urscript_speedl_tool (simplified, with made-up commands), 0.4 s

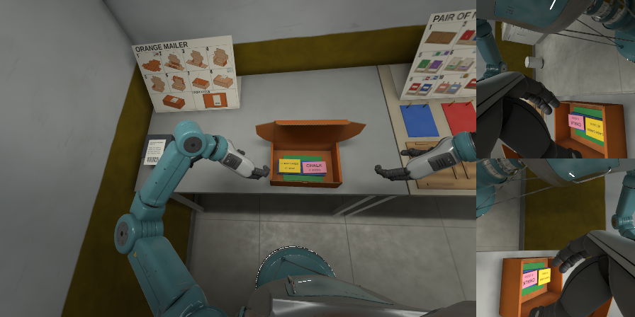R 339 602 215, -23 85 48, -83 9 -56, 66, tips 15 7 124, 21 87 125, 4 87 125. L -49 597 235, 30 85 43, -73 -9 68, 67, tips 15 -6 124, 21 -88 126, 4 -88 125. Base. Camera 1648, -14 91 38, 99 15 0

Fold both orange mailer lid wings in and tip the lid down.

right: speedl(in_tool([-0.202, 0.023, 0.092, 0.02, 0.00, 0.01]), a=5)
right: rq_move(81)
right: set_thumb([0.000, 0.000, 0.000])
right: set_index([0.000, 0.000, 0.000])
right: set_middle([0.000, 0.000, 0.000])
left: speedl(in_tool([-0.164, 0.072, 0.092, -0.02, 0.00, 0.02]), a=5)
left: rq_move(77)
left: set_thumb([0.000, 0.000, 0.000])
left: set_index([0.000, 0.000, 0.000])
left: set_middle([0.000, 0.000, 0.000])
set_base([0.000, 0.000, 0.000])
